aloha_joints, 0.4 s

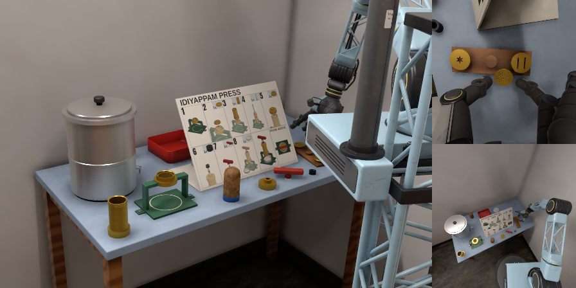R joints 11 58 2 92 22 38 -42, 741 -38 41, -7 28 -96, 97 24 0, 48, tips 0 -37 176, 30 124 157, 0 35 178, -30 124 157. Torso joints 562. Camera -955 686 768, 90 -18 -38, -19 -98 3
[0.193, 1.019, 0.041, 1.613, 0.385, 0.667, -0.731, 0.31, 0.000, -0.037, 0.176, 0.030, 0.124, 0.157, 0.000, 0.035, 0.178, -0.030, 0.124, 0.157, 0.562]

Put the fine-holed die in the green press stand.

[0.191, 1.033, 0.045, 1.611, 0.387, 0.654, -0.731, 0.31, 0.000, -0.037, 0.176, 0.030, 0.124, 0.158, 0.000, 0.035, 0.178, -0.030, 0.124, 0.157, 0.562]
